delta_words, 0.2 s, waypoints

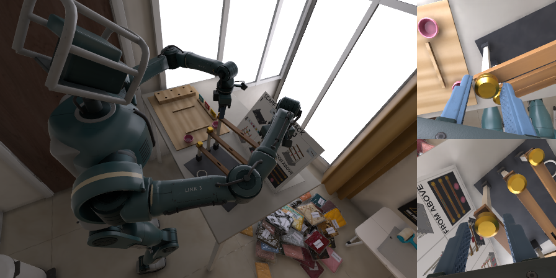R 284 609 509, 0 100 0, -97 0 -26, 41. L 104 610 710, 0 100 0, 6 0 -100, 36. Base. Camera 869, 6 74 67, 100 -8 0

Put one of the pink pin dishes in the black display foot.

R left 8 up 30 near 12 ccw 4 L left 4 up 22 away 1 ccw 4 tipleft 1 open 31 B500500500
